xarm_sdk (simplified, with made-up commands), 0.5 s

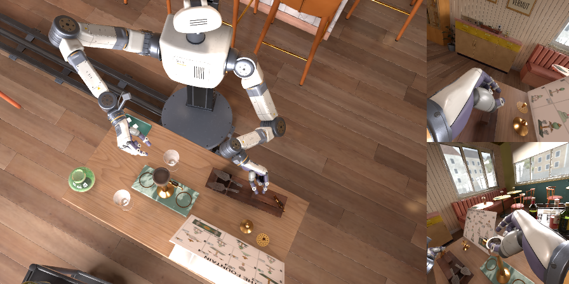R 558 -69 1093, 15 82 -56, 94 5 33, 19, tips 15 23 125, 15 71 126, 7 43 74, -10 40 66, -21 39 59. L 565 400 890, 78 31 -55, 30 -95 -11, 5, tips 15 -33 125, 15 -61 126, 6 -44 74, -10 -40 66, -22 -39 60. Base. Camera 987 220 2407, -36 -4 -93, -21 98 5
right.set_servo_cartesian([558.2, -69.5, 1093.0, 149.7, -49.7, 117.1])
right.set_gripper_position(166)
right.move_thumb(15.0, 23.4, 124.5)
right.move_index(15.0, 70.9, 125.6)
right.move_middle(6.6, 43.5, 73.9)
right.move_ring(-9.9, 40.0, 65.7)
right.move_little(-21.1, 39.1, 59.3)
left.set_servo_cartesian([565.5, 400.3, 889.7, -169.1, -56.2, 8.6])
left.set_gripper_position(40)
left.move_thumb(14.9, -32.6, 124.7)
left.move_index(15.5, -60.8, 125.6)
left.move_middle(6.3, -43.5, 74.0)
left.move_ring(-10.0, -40.5, 65.7)
left.move_little(-21.6, -39.1, 59.8)
base.move(0.0, 0.0, 0.0)

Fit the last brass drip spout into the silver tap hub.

right.set_servo_cartesian([558.4, -69.7, 1093.2, 149.7, -49.8, 117.1])
right.set_gripper_position(168)
right.move_thumb(15.4, 23.2, 124.1)
right.move_index(14.9, 70.6, 125.6)
right.move_middle(6.5, 43.6, 74.1)
right.move_little(-21.6, 38.9, 59.3)
left.set_servo_cartesian([551.9, 451.3, 868.7, -176.8, -59.3, 36.8])
left.set_gripper_position(39)
left.move_thumb(15.0, -32.7, 123.9)
left.move_index(15.5, -61.2, 125.3)
left.move_middle(6.1, -43.7, 73.3)
left.move_ring(-10.0, -40.3, 64.9)
left.move_little(-21.4, -39.1, 59.9)
